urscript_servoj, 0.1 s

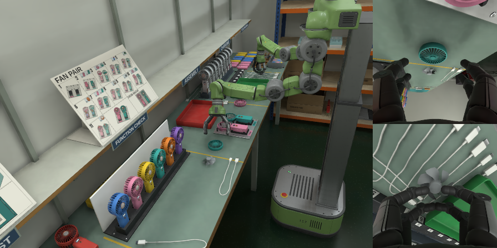R joints 43 23 38 41 142 125 -41, 496 -544 64, 8 7 -99, -71 70 0, 19, tips 18 -17 131, 18 19 131, -18 6 130, -18 -6 130. L joints 7 -2 61 38 7 -124 44, 508 395 75, -14 57 -81, -97 -23 1, 105, tips 18 59 147, 18 -61 147, -18 -61 147, -18 61 147. Torso joints 713. Base. Camera 30 1581 913, 42 -75 -51, -90 -43 -10
servoj([0.7434, 0.3968, 0.6573, 0.7114, 2.4809, 2.1843, -0.7136]) # right
rq_move(216) # right
set_thumb([0.018, -0.017, 0.131]) # right
set_index([0.018, 0.019, 0.131]) # right
set_middle([-0.018, 0.006, 0.130]) # right
set_ring([-0.018, -0.006, 0.130]) # right
servoj([0.1219, -0.0396, 1.0704, 0.6702, 0.1244, -2.1686, 0.7658]) # left
rq_move(44) # left
set_thumb([0.018, 0.059, 0.147]) # left
set_index([0.018, -0.061, 0.147]) # left
set_middle([-0.018, -0.061, 0.147]) # left
set_ring([-0.018, 0.061, 0.147]) # left
set_torso([0.713])
set_base([0.000, 0.000, 0.0000])

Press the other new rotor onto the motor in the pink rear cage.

servoj([0.6474, 0.2035, 0.8099, 0.8350, 2.3996, 2.3136, -0.6927]) # right
rq_move(246) # right
set_thumb([0.018, -0.010, 0.128]) # right
set_index([0.018, 0.010, 0.127]) # right
set_middle([-0.018, -0.001, 0.127]) # right
set_ring([-0.018, 0.002, 0.126]) # right
servoj([0.2209, -0.0571, 1.0997, 0.7118, 0.1798, -2.1267, 0.6123]) # left
rq_move(69) # left
set_thumb([0.018, 0.055, 0.146]) # left
set_index([0.018, -0.051, 0.147]) # left
set_middle([-0.018, -0.050, 0.147]) # left
set_ring([-0.018, 0.051, 0.147]) # left
set_base([0.000, 0.000, 0.0002])
